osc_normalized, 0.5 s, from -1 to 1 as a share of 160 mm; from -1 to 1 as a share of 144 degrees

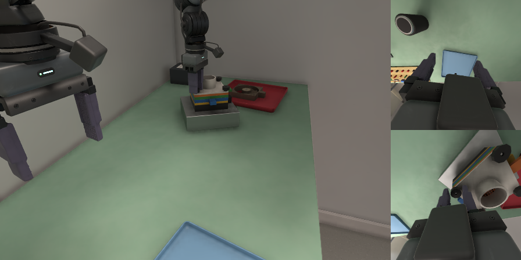R 389 -169 150, 0 0 -100, 11 -99 0, 32. L 251 390 269, 0 0 -100, 0 -100 0, 94. Base. Camera -56 527 453, 47 -73 -50, -84 -54 -2

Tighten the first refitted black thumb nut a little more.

[0.000, 0.000, 0.094, 0.000, 0.000, 0.013, 0.24, 0.000, 0.000, 0.000, 0.000, 0.000, 0.000, -1.00, 0.000, 0.000, 0.000]
